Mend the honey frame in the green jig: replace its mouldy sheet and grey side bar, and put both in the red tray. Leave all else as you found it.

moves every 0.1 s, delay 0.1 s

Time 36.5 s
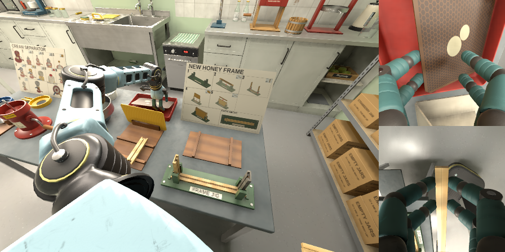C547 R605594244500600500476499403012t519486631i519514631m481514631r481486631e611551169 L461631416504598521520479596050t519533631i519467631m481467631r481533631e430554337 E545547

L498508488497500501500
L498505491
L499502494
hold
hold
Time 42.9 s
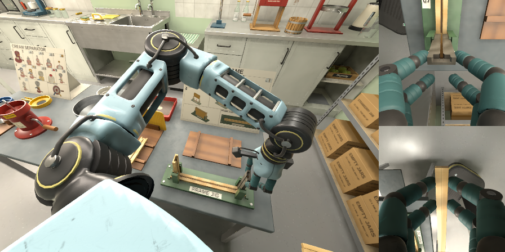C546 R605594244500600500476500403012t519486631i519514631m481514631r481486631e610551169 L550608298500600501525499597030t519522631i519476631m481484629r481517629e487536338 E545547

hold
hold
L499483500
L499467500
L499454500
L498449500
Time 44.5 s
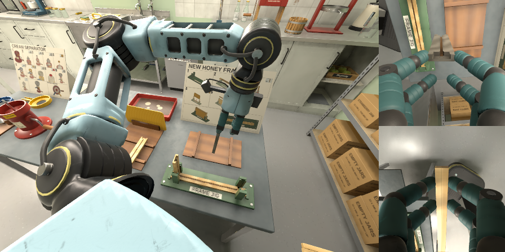C546 R605594244500600500476500403012t519486631i519514631m481514631r481486631e610551169 L526577327495600506535496594030t519522631i519476631m481485629r481515629e455531341 E545547

L446494560504506506500
L446494559504506506500
L446495559504506506500
L447495560504506507500
L447495560504506507500
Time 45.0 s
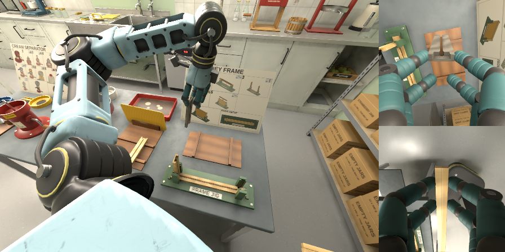C546 R605594244500600500476500403012t519486631i519514631m481514631r481486631e610551169 L503574353489599511543495590030t519522631i519476631m481485629r481515629e436539338 E545547

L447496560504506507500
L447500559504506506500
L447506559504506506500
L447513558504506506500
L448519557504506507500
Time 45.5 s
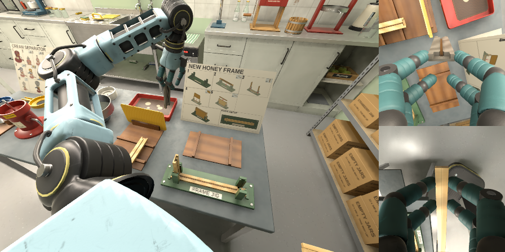C547 R605594244500600500476500403012t519486631i519514631m481514631r481486631e611551169 L481574379482597516552495585030t519522631i519476631m481485629r481515629e427545335 E545547

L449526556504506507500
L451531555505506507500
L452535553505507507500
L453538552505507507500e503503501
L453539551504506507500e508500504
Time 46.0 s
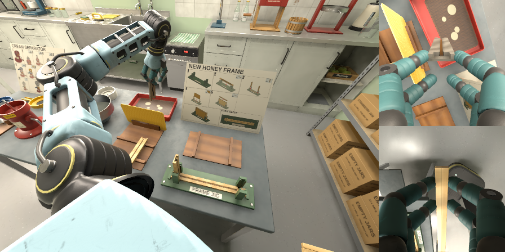C547 R605594244500600500476500403012t519486631i519514631m481514631r481486631e611551169 L458587406475594522560498580030t519522631i519476631m481485629r481515629e426549334 E545547

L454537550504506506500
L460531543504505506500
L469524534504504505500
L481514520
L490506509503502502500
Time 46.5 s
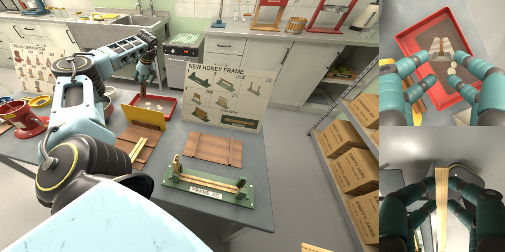C547 R605593244500600500476500403012t519486631i519514631m481514631r481486631e611551169 L441601425470592526566500575030t519522631i519476631m481485629r481515629e432548338 E545547

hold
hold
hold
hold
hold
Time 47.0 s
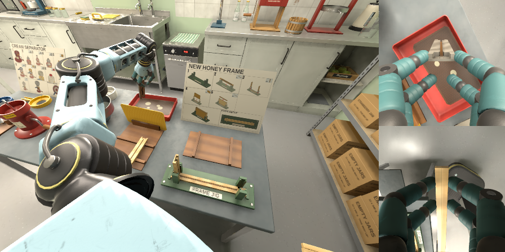C547 R605593244500600500476499403012t519486631i519514631m481514631r481486631e611551169 L439602426469591528567500574030t519522631i519476631m481485629r481515629e432549338 E545547

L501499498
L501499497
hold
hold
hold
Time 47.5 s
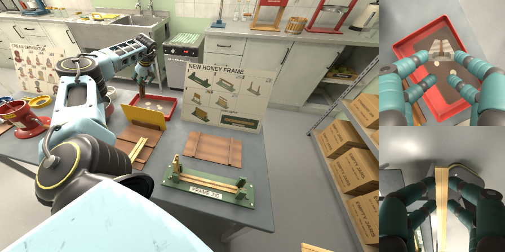C547 R605593244500600499476499403012t519486631i519514631m481514631r481486631e611551169 L440602426469591529567500574030t519522631i519476631m481485629r481515629e432549338 E545547

L500511499
L499524499499499500500
L499533498
L500533498
L504524495498500498500
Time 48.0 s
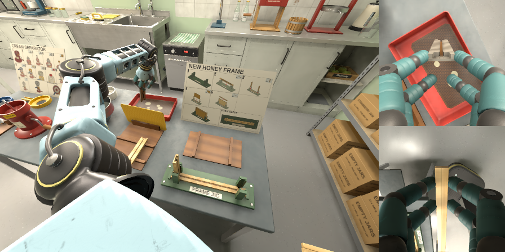C547 R605593244500600500476499403012t519486631i519514631m481514631r481486631e611551169 L439610426468591527566500575030t519522631i519476631m481485629r481515629e433551339 E545547

L508515491496500495500
L512510487494500493500
L515510484493500492500
Ri499495499r499507498 L516514484493500492500
L516517484493500492500
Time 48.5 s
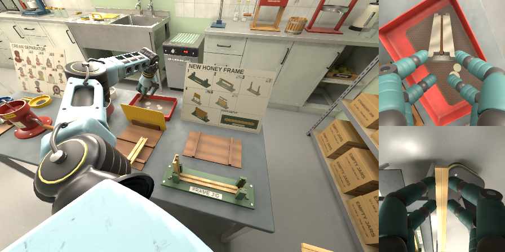C547 R605593244500600500476499403012t519486631i519514631m481514631r481486631e611551169 L443617423474594522566501575030t519522631i519476631m481485629r481515629e433552339 E545547

L516521485493500492500
L515523486493500491500
L512525487493500491500
L510526489493500492500
L507525492493500492500
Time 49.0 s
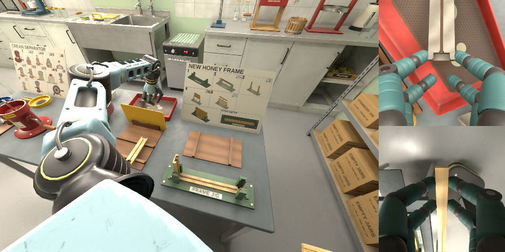C547 R605593244500600500476499403012t519486631i519515631m481514631r481486631e611551169 L450627416486598512566500575029t519522631i519476631m481485629r481515629e434554339 E545547

L506524494493500492500
L503521496494500492500
L502517497494500493500
L500511498496500495500
hold
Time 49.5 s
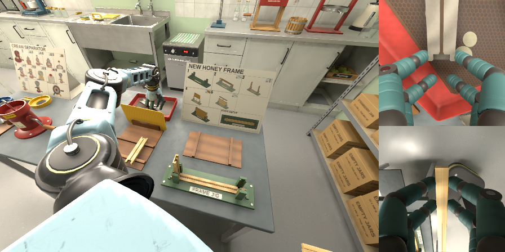C547 R605593244500600500476500403012t519486631i519515631m481514631r481486631e611551169 L453638414498600500566501575029t519522631i519476631m481485629r481515629e442560342 E545547

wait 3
Lt500497499i500504499
Lt500499500i500499500
Lt500502500i500498500m500498500r500502500
Lt500505500i500496500m500495500r500505500
Lt500511500i500490500m500486501r500514501
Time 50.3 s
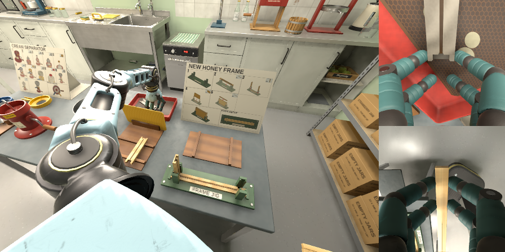C547 R605593244500600499476499403012t519486631i519515631m481514631r481486631e611551169 L453639414500600500566500575032t519523631i519475631m481485629r481515629e442560342 E545547

Li500492500m500486502r500514502
Lt500506500i500495500m500488502r500512502
Lm500492501r500507501
Lr500504501
Lr500503500
